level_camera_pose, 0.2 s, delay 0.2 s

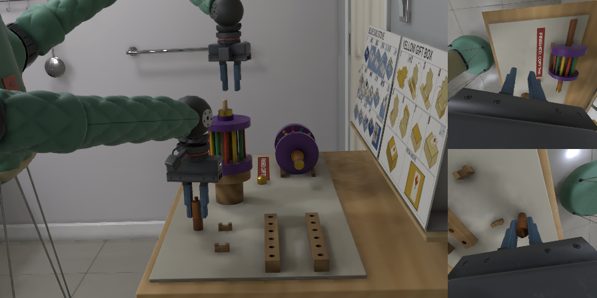R -81 460 1229, 0 100 -1, -97 0 22, 20. L 7 268 1703, 0 100 0, 93 0 -36, 25. Camera 509, -1 26 97, 100 5 0
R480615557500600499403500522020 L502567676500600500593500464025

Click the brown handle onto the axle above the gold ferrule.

R480603558500600499403500522001
